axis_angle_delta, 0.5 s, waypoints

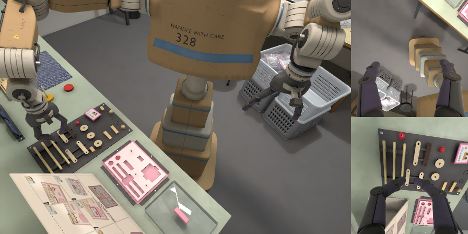R 420 -448 105, 0 0 -100, -87 48 0, 15, tips 0 -16 146, 0 16 146. L 299 232 290, 0 0 -100, 0 -100 0, 126, tips 0 75 146, 0 -74 147. Base. Camera 748 -13 757, -61 -5 -79, -18 98 8

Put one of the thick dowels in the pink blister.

right position: 1.3 -1.9 -6.5; rotation: 0.02 -0.06 -1.00 4.8; gripper: 1.5; thumb: 0.0 0.0 0.0; index: 0.0 0.0 0.0
left position: 0.0 0.0 0.0
base: 0.0 0.0 0.0
